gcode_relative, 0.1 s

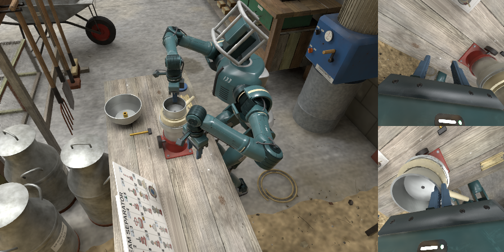R 383 62 1015, 0 0 -100, -26 -97 0, 4. L 371 371 990, 1 0 -100, 34 -94 1, 52. Base. Camera 563 994 1854, -18 -65 -74, -97 25 1

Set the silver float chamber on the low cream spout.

T1 G91 G1 X0.1 Y-0.1 Z-0.9 A-0.1 B0.0 C0.0 S20.2
T2 G91 G1 X0.0 Y0.0 Z0.0 A0.0 B0.0 C0.0 S52.3
